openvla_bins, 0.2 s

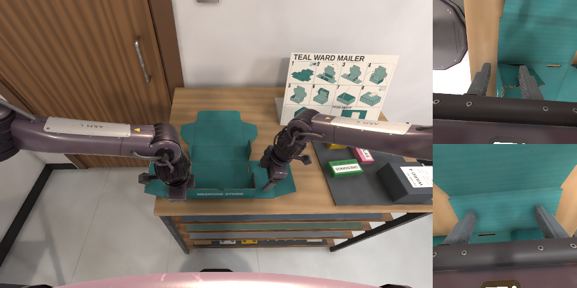R 176 119 752, -21 59 78, 0 80 -60, 89. L -109 156 677, 0 49 87, -1 -87 49, 42. Base. Head 0 53. Camera 687, 0 -60 -80

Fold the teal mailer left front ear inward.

128 128 128 128 128 128 207 148 127 128 125 128 128 58 128 128 128 128 128
